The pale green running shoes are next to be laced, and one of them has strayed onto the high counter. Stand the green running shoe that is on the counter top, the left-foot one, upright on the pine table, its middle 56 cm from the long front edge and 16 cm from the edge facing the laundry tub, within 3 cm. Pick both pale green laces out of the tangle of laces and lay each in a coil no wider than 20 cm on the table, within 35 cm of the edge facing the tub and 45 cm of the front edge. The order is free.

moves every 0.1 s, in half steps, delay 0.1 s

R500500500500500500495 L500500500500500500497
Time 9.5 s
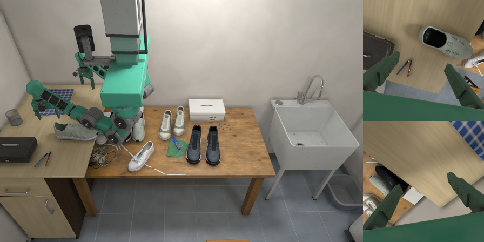C543 R325795669495600499415497553104e408762627 L297780559499600510599500513104e382742518

R496502483501506503500 L505500493500494500500
R489504459500512504486 L509500482501486503492
R480510427501522507500 L518502466503476503500
R474512405503530508479 L525504456505468504486
R471512391503534510500 L528502453504462506500
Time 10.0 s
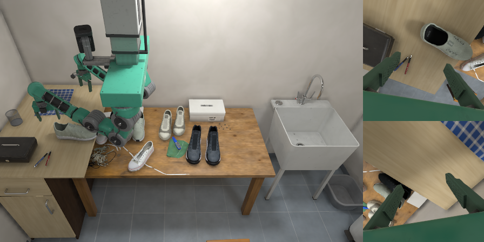C543 R323796659492600501422493562092e409764625 L299780555496599511597501524096e385745516

R471512386503534510487 L529502451502460505493
R470514388502536512500 L529502451503460503500
R470512388502536512489 L528502449503462503494
R470512388502536512500 L528502449504462506500
R470512388502534512489 L528502449504462506494
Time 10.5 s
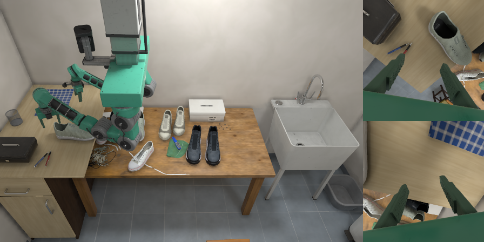C543 R315800631484599507444485582066e412772617 L306781542487599511583504555079e396754509

R470512388502536512500 L528502449505460504500
R470512388502536512489e493508484 L528502449503460503494e538534481
R470510388502536512500e493498484 L529502449503462503500e537536483
R471512391504534510490 L529502449502462505494
R472510389503536510500 L528502449504460506500
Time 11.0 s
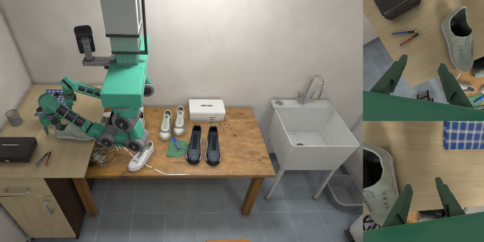C543 R308803604478596515473479594049e410775611 L313781530479597509560505580067e406762504

R472512389502536512494 L528502449504460506494
R476510406502530512500 L528504447503462503500
R483508426501522507500 L530504448503462503494
R489504454500514504500 L528502447503462503500
L529502449505460504494
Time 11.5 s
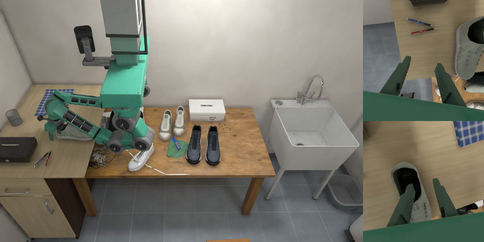C543 R302805581476594523499476597040e402774602 L320781517472596504530504595053e417769500

L530502448504460506500
L529502449502462505494
L530502448503462503500
L528502447503462503497
L525504454503466503500
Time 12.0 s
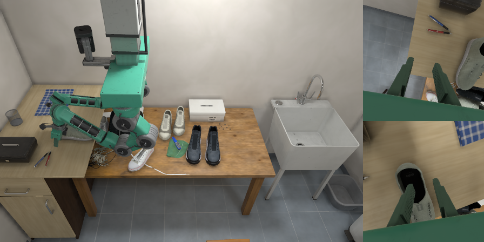C543 R302805580476594523501476597040e401773601 L327782504468595497497502600041e426773497

L521502465503474503500
L514500477501484503500
hold
hold
hold
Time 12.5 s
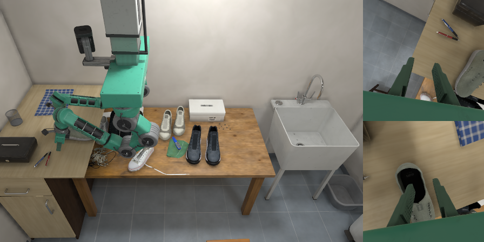C543 R302805580476594523501476597040e401773601 L331782497466594494481500598040e431775496

R499518502
R500534506500502500500
R499548508
R499550508
R499554508
R500552511
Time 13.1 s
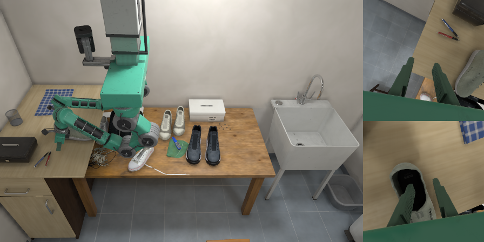C543 R302813581476594524501476597040e402776601 L331782497466594493481500598040e431775496

R498546510500502500500
R500536506
R498522504
hold
hold
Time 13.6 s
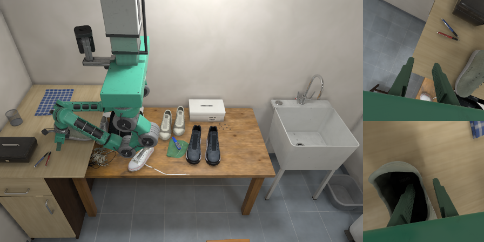C543 R302823583476594524502476597040e403779602 L331782497466594493481500598040e431775496

R500498500499500502460
hold
hold
hold
hold
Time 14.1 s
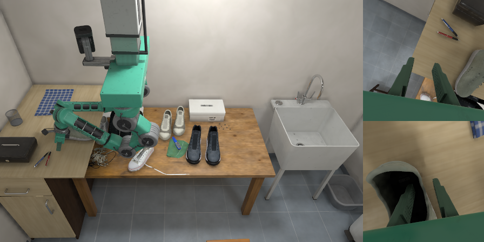C543 R302823583476594523502476597040e404780603 L331782497466594493481500598040e431775496

hold
hold
hold
hold
hold
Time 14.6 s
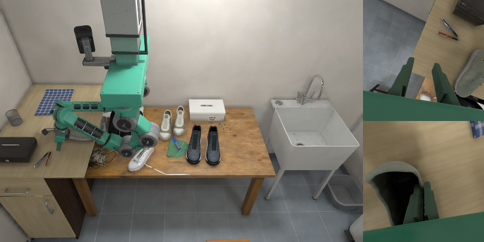C543 R302823583476594523502477597006e404780603 L331782497466594493481500598040e431775496

hold
hold
hold
hold
R498476504506502500500
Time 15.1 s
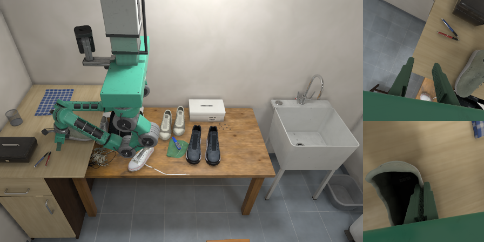C543 R302823583476595522501478598005e404780603 L331782497466594493481500598040e431775496

R500448504
R504420512
R512410522502500501500
R527422550
R542440578
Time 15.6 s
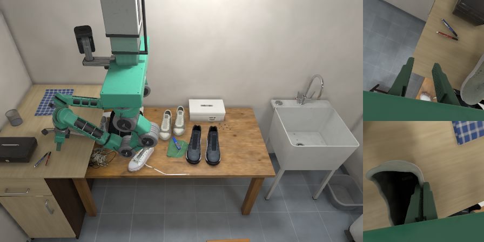C543 R303808586475594525502475597004e403776603 L331782497466594494481500598040e431775496

R554460596501502498500
R557468603
R556474605
R553476602
R546480584
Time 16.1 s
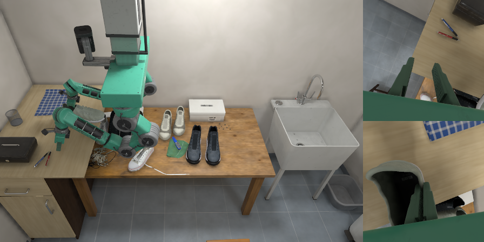C543 R316799610475593526503474597004e416777610 L331782497466594494481500598040e431775496

R535484562
R519490534
R507496514
hold
hold
B497500498
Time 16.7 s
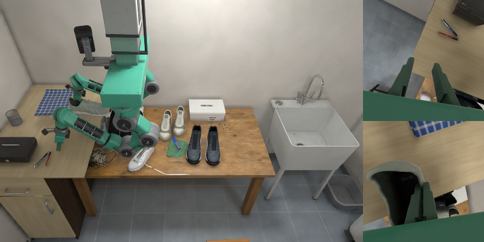C543 R322797620475593526503474597004e423777613 L331782497466594493481500598040e431775496

B487500493
B473500485
B459500478
B449500472
B442501468
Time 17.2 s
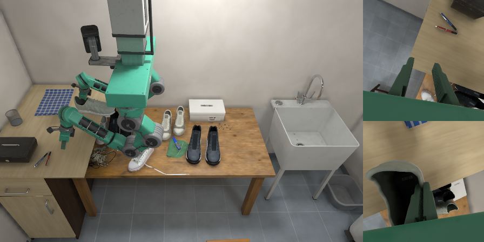C543 R335797625476593527507474596004e436777614 L339782502466594495485500599040e439775497

B438501466
B439501466
B444501468
B451501472
B461500478
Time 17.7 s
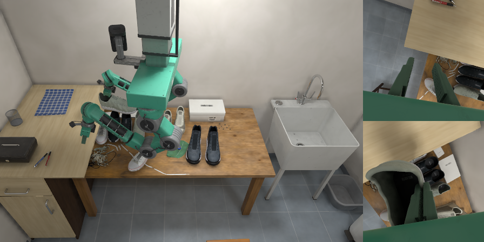C543 R376797636480593529518474595004e475777612 L365782513466594499497500600040e463775496

B473500485
R496496501500500498500 B487500493
Re494508501 B492499496
B485496491
B471493482
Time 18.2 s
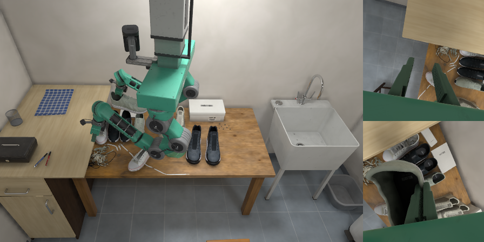C543 R393797639482593531523474594004e490777610 L376782516466594501502500600040e474775494

R508502499498500498500 B457491474
B447489468
B440488465
B439488464
B441488465
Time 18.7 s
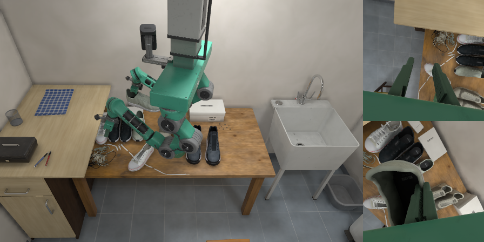C543 R426797648485594532532474591004e519778610 L397782528466594504512500599040e492775496

B447489468
B456491473
B467493480
B481496489
R496498500 B492498495
